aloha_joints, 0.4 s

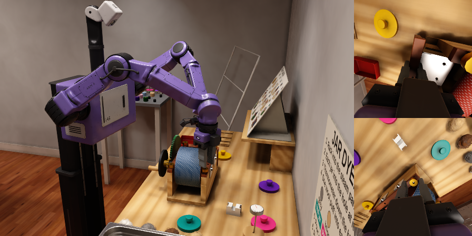R joints 133 -13 8 69 23 -74 57, 597 -102 175, 0 0 -100, -38 -93 0, 32. L joints 130 21 34 105 -40 -69 84, 475 177 94, -4 17 -99, 18 -97 -17, 21. Torso joints 785. Base. Camera 949 -1087 695, -41 85 -32, 90 43 0
[2.277, 0.370, 0.591, 1.838, -0.699, -1.209, 1.462, 0.22, 2.321, -0.224, 0.148, 1.208, 0.408, -1.287, 0.989, 0.34, 0.785, 0.000, 0.000, 0.000]

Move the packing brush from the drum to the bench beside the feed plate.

[2.277, 0.370, 0.591, 1.838, -0.700, -1.208, 1.462, 0.36, 2.321, -0.224, 0.148, 1.208, 0.408, -1.287, 0.989, 0.34, 0.785, 0.000, 0.000, 0.000]
